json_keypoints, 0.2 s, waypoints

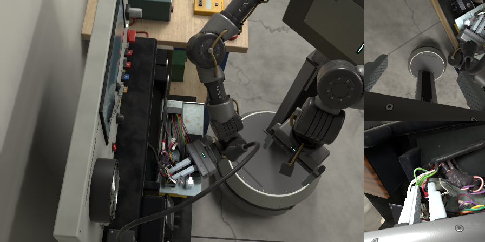R 667 -67 36, 95 -25 -19, -26 -97 -1, 13. L 549 167 382, 0 0 -100, 0 -100 0, 110. Camera 1022 233 1271, -36 -30 -88, -74 67 7
{"right": {"points": [553.4, -36.7, 58.4, 671.6, -51.3, 36.3, 662.9, -83.3, 35.9]}, "left": {"points": [548.9, 166.8, 501.7, 548.9, 101.8, 381.7, 548.9, 231.8, 381.7]}}

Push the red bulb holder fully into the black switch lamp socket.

{"right": {"points": [542.5, -34.5, 63.2, 660.7, -48.9, 41.0, 652.0, -81.3, 40.7]}, "left": {"points": [548.9, 166.3, 501.4, 548.9, 101.3, 381.4, 548.9, 231.3, 381.4]}}
